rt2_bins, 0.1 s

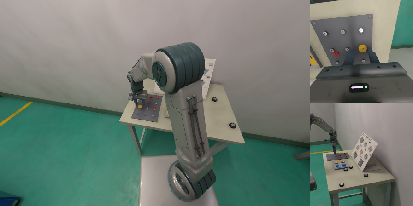R 481 231 43, 0 -1 -100, 23 97 -1, 41. Base. Camera 3 148 582, 67 -3 -74, -4 -100 0

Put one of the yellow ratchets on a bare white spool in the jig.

0 128 129 125 128 128 128 159 128 128 128
